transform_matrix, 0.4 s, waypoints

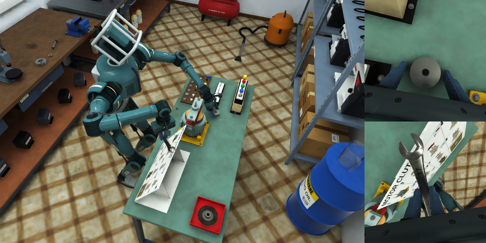R 427 -298 1100, -1 0 -100, -66 -75 0, 17. L 610 270 778, 49 1 -87, 0 -100 -1, 76. Base. Camera 730 -1039 2150, -18 63 -76, 95 32 4
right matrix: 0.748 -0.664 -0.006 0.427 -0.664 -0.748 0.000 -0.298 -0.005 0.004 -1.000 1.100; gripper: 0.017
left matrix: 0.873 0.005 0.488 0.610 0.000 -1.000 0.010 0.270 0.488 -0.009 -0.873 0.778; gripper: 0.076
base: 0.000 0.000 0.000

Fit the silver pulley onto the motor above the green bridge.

right matrix: 0.748 -0.664 -0.006 0.427 -0.664 -0.748 0.000 -0.297 -0.005 0.004 -1.000 1.101; gripper: 0.000
left matrix: 0.871 0.004 0.491 0.610 0.003 -1.000 0.003 0.270 0.491 -0.001 -0.871 0.778; gripper: 0.036
